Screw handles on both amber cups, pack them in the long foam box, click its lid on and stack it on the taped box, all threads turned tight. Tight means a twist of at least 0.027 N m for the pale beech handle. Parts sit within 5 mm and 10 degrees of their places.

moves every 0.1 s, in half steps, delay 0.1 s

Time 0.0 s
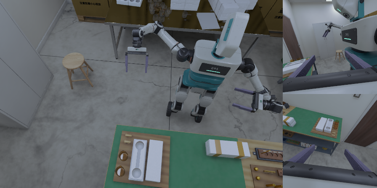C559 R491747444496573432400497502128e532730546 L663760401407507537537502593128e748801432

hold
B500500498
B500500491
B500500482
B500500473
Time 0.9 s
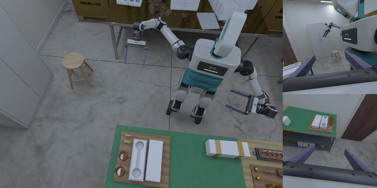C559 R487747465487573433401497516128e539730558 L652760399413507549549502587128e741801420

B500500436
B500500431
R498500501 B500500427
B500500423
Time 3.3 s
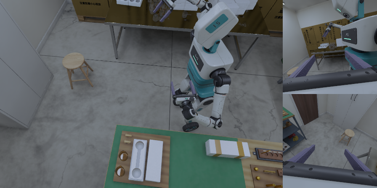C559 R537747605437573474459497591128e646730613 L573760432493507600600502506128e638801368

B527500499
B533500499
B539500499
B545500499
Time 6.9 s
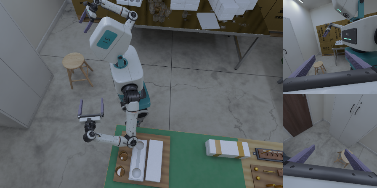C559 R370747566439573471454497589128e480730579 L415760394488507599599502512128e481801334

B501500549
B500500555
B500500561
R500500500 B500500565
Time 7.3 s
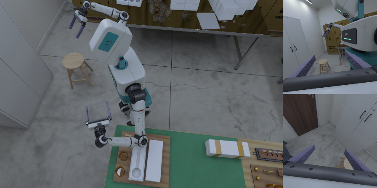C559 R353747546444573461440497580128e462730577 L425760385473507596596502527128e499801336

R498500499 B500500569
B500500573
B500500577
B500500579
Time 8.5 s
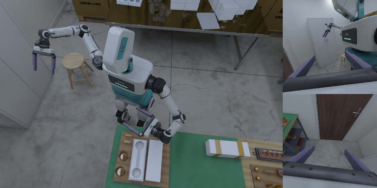C559 R324747439484574434402497521128e385730534 L485760365416507554554502584128e572801376

B500500574
B500500571
B500500567
B500500563
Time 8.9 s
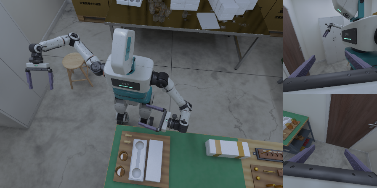C559 R331747404499574432400497499128e369730510 L504760368406507533534502594128e587801399

B500500558
R498500502 B500500552
B500500546
B500500540
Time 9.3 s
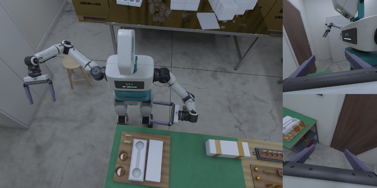C559 R342747379510574433402497482128e361730489 L519760373402507517517502599128e595801419

B500500533
B500500526
L498500500 B500500519
R498500502 B500500512
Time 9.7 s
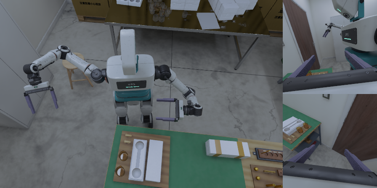C559 R349747366517574434404497472128e358730476 L526760377401507508508502600128e598801431

B500500506
hold
hold
R522518495502494502460 L481512481502494496460
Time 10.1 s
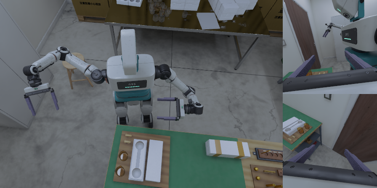C559 R350747364518573434404497471128e357730474 L527760378400507506506502600128e598801434

R548536493504486506460 L460524462507488490500
R567550488506478508460 L443532445509482486500
R577558486507472510460 L434538434511476483500
R585562487507468510460 L430538430513472481500
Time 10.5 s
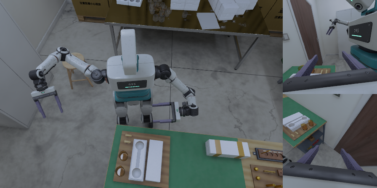C559 R361755362522576439409493459088e357731473 L518766369401515497496497600095e598800431

R585562489508464508460 L430538428513470479500
R585562489508460506460 L430538426515468477500
R585562489506458504463 L430536426515466475500e488478433
R587560489506456500500 L432536428515464475500e474480422
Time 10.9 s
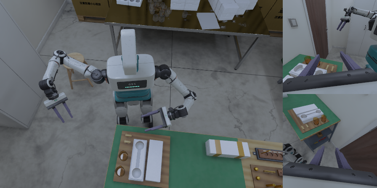C559 R380769360532581451424491435037e353732467 L502774353408532479474488596088e598797421

R587560491504456498500 L434536430518462473500e459480411
R587560489502458494500 L436540428518462473500
R585558489503460490500 L436540428518462473500
R585558489503462488500 L436542430520460471500
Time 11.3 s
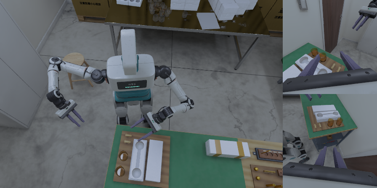C559 R399782357547582467449494414028e348736454 L488782338424553462447485584088e589792402

R587558489501464486500 L440544430520458469500
R587556489499468484500 L442548435520456467500
R585554489497472482500 L445554439520456467500
R583554489497478482500 L455560445518458469500
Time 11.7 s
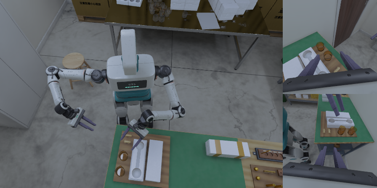C559 R418795355563576482473499404028e345742438 L474792323452574453422489561088e568784382

R579552489499482484500 L466564456518462471500
R571546488499486486500 L482562471513472479500
R561540489499492488500 L493556484507482486500
R549532491498496492500 L498536494502490494500
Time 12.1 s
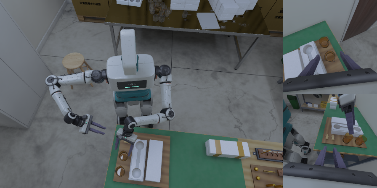C559 R435806352573567490486501401028e345749423 L468806315479586454408499540088e546777374

R536526494498496494500
R520514497
hold
hold
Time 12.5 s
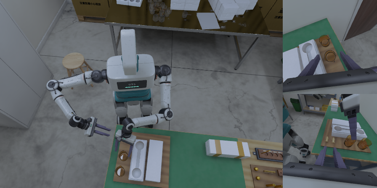C559 R441811351576564491488500401028e347754417 L468809315482587453407500537088e544778374

hold
L498524494
L499548490502498500500
L499558490
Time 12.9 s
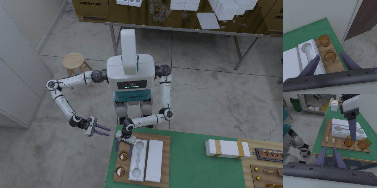C559 R441811351576565491488500401028e347754417 L468812314482587454407500537088e544779375

L496552494
L498542494e499526514
L498532496e499520510
L498518498
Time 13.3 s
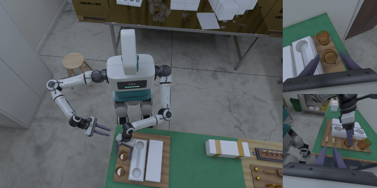C559 R441811351576565491488500401028e347754417 L467822312482587454407500537088e544784377

hold
hold
hold
L502500500500500502460
hold
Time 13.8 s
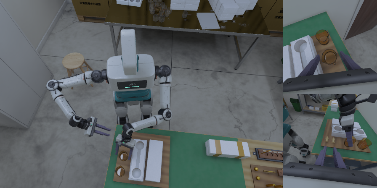C559 R441811351576565491488500401028e347754417 L467824312482587454407500537088e543785377

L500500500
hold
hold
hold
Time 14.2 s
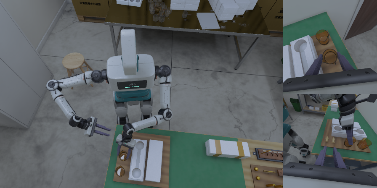C559 R441811351576565491488500401028e347754417 L467824312481587454407499537062e544785378

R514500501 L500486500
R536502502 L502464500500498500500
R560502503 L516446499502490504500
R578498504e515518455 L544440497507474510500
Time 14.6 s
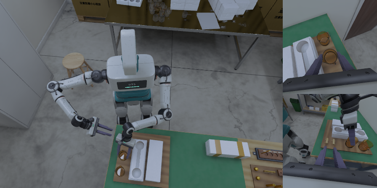C559 R447811352576565491488500401028e347755415 L467819312481587454406499535062e544783377

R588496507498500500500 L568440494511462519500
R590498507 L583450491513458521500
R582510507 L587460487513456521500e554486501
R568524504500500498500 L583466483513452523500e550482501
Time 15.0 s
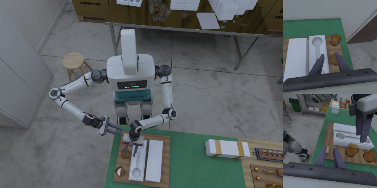C559 R466811353576565491489500401028e352760404 L483807311482588456402484507048e551781376

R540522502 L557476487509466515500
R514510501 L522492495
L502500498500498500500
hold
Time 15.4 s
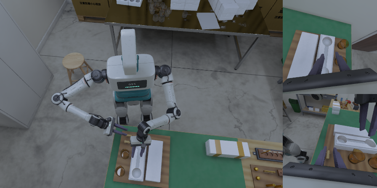C559 R473814354576564491488500401028e356764397 L492803309483589457404475487048e558779377

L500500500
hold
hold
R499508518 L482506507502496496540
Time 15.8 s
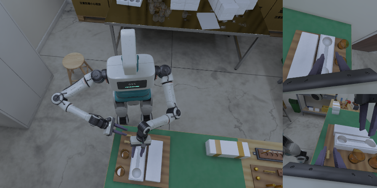C559 R473814354576564491488500401028e356764397 L492803309483588457404475487048e558779377

R500516536 L463510514504490492500e463480484
R499520544 L447514521509482484500e443456475
R499520544 L440516525513478479500e423442474
R500518538 L440516527513476479500e413438479
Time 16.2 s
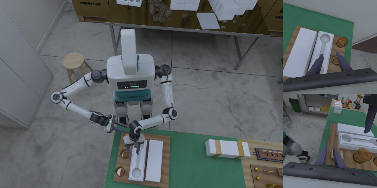C559 R473818361576564491488500401028e355764400 L484805312494592460404484477066e551774373

R498516530 L444514525511478481500e415438487
R499508516 L453510521507484486500e426450494
L461508518505488490500e444468503
R502500502 L477506509e468482502
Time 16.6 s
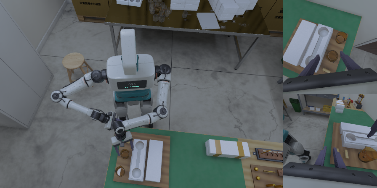C559 R473820366576564491488500401028e353764403 L472808317512594467408499462088e532761370

hold
L500500500
hold
L500504500
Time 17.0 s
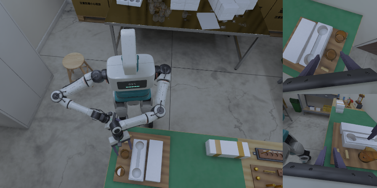C559 R473820366576564491488500401028e354764403 L471809318514594468408500461088e528759371

L500524498502500500500
L500544496
L500552496
L500548496500502502500
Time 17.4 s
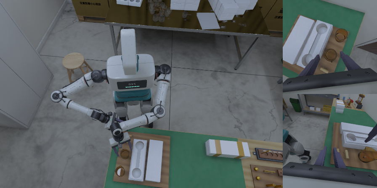C559 R473820366576564491488500401028e354764403 L471815317514594469408500460088e528761371

L502540496
L502530498
L500516498
hold
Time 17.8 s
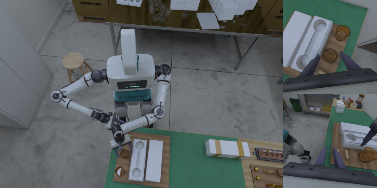C559 R473820366576564491488500401028e354764403 L471823317513594469408500461088e529766372

hold
hold
L500500502500500500460
hold
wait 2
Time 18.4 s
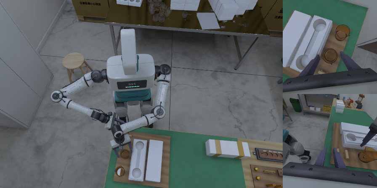C559 R473820366576564491488500401028e354764403 L471823317513594469408500461088e529766372

hold
hold
R501500486 L500488500
R504500462 L500466500500498500500
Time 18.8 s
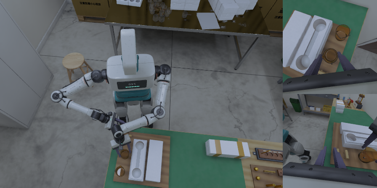C559 R473820366576564491488500401028e354764403 L471823317513594469408500461067e529766372

R505498446 L506446504504488506500
R505498442 L517438515509470515500
R505498456500500502500 L529442520513458523500e541476490
R503500480 L537454516513454525500e551480491
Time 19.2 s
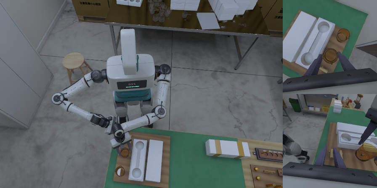C559 R474820356576564491489500401028e357766398 L473813318511596473413496451067e531762371

L544462509515452525500e554490495
L546468503514452527500e562490498
L546472497512452527500e562494500
L545470491512452527500
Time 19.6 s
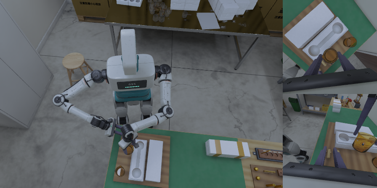C559 R474820354576565491489500401028e358767396 L481804320499599485437487423067e543759369

L543468484514454529500
L545464479512454529500
L548462473512456529500
L548458467512458529500
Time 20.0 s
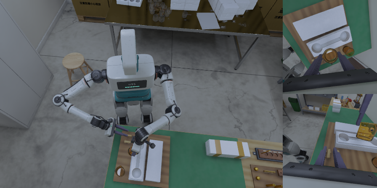C559 R474820354576565491489500401028e358767396 L491797317482598491472486405067e555760370

L546456465510462529500
L544456466509468525500
L538462472507478518500
L531468478505484512500
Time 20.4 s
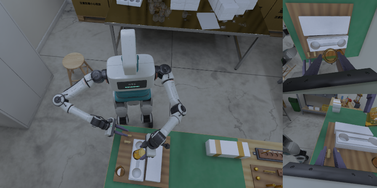C559 R474820354576565491489500401028e358767396 L502788310464593491503492400067e563759372

L521480485502490506500
L510492493500496502500
hold
hold
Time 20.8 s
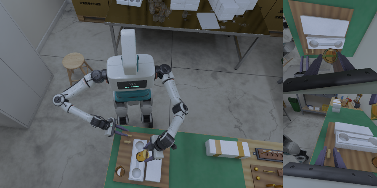C559 R474820354576565491489500401028e358767396 L506783306459591490511494401067e565756372

hold
R504526500
R508552500500502500500
R510560501
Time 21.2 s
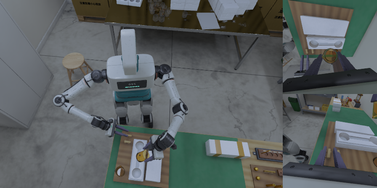C559 R475824354576565491488500401028e358768396 L506783306459591490511494401067e565756372

R510550499
R508538498
R506526500
R502512500
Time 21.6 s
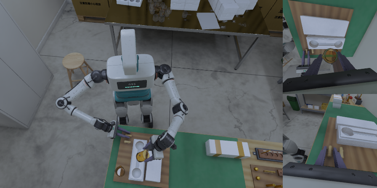C559 R477834354576564491488500401028e361773394 L506783306459591490511494401067e565756372

R500506500502500500500
L500500500
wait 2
R498504502
R498502500500500502496
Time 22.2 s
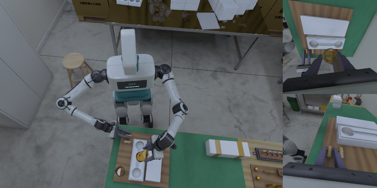C559 R477834354577564491488500401028e361773394 L506783307459591490511494401067e565756372

R498500500
hold
R500500500
R500500500502500500496
